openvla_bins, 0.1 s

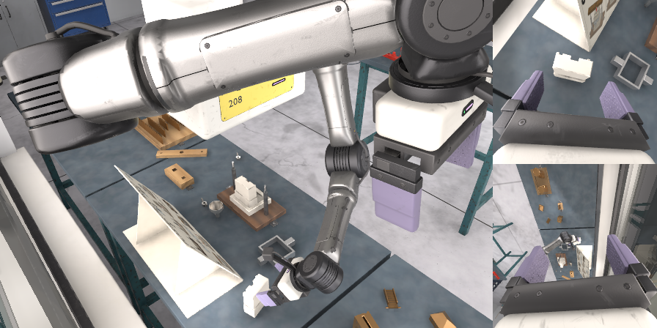R 170 15 394, 19 78 60, -71 53 -47, 94. L 70 306 1067, -57 36 74, 50 -55 66, 92. Base. Camera 1016, -6 -79 -61

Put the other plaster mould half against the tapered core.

128 128 128 128 128 128 255 125 130 130 128 131 131 250 128 128 128
